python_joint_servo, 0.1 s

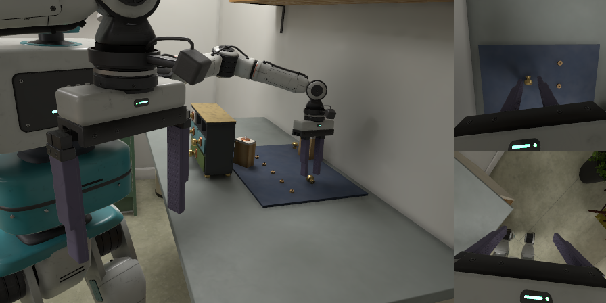R joints 116 27 -92 95 -66 98 -111, 429 -96 261, 0 0 -100, 0 -100 0, 128. L joints 63 100 -78 74 107 -73 127, 309 672 48, 13 -10 -99, -42 -91 4, 39. Torso joints 323. Base. Camera 735 -311 497, -58 73 -36, 77 63 6
right.servo_j([2.021, 0.480, -1.601, 1.661, -1.154, 1.706, -1.936])
right.gripper.move(0.128)
left.servo_j([1.108, 1.745, -1.366, 1.293, 1.873, -1.280, 2.215])
left.gripper.move(0.039)
torso.move(0.323)
base.move(0.000, 0.000, 0.000)

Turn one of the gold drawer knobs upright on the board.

right.servo_j([2.022, 0.479, -1.601, 1.661, -1.155, 1.707, -1.936])
left.servo_j([1.152, 1.829, -1.517, 1.266, 2.176, -1.123, 1.962])
